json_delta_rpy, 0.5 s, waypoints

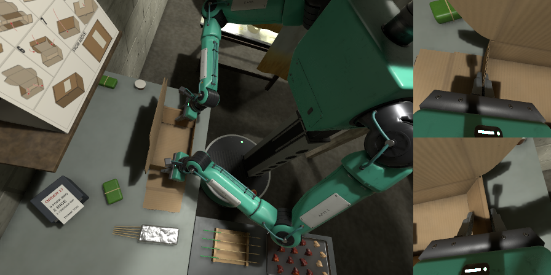R 509 -139 55, 48 -14 -87, -27 -96 0, 41. L 592 119 28, 55 -15 -82, -27 -96 -1, 3. Base. Camera 635 343 876, -26 -38 -88, -96 15 23

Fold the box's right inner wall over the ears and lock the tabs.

{"right": {"position": {"x": -0.5, "y": -1.3, "z": -19.2}, "rotation": {"roll": -0.1, "pitch": 0.0, "yaw": 0.0}, "grip": 0.18}, "left": {"position": {"x": -1.3, "y": 0.8, "z": -6.6}, "rotation": {"roll": -1.1, "pitch": 0.1, "yaw": -0.3}, "grip": 0.00}, "base": {"forward": -0.2, "left": -0.1, "turn_left": 0.0}}
